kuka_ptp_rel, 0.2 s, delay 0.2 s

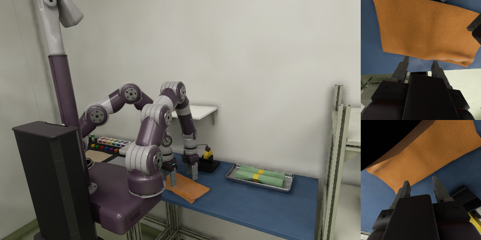R joints -6 40 14 100 0 25 -134, 459 -147 873, 0 0 -100, 64 77 0, 60. L joints -41 43 7 107 0 23 27, 354 -70 870, 0 0 -100, -26 -97 0, 60. Torso joints 718. Base. Camera -502 -695 1480, 82 51 -27, 51 -86 -6

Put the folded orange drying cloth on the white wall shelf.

R: PTP_REL {A1 -1.13, A2 0.75, A3 0.16, A4 -0.74, A5 0.03, A6 -0.11, A7 -7.16}
L: PTP_REL {A1 -0.80, A2 1.27, A3 -0.30, A4 -1.65, A5 0.09, A6 0.87, A7 1.57}
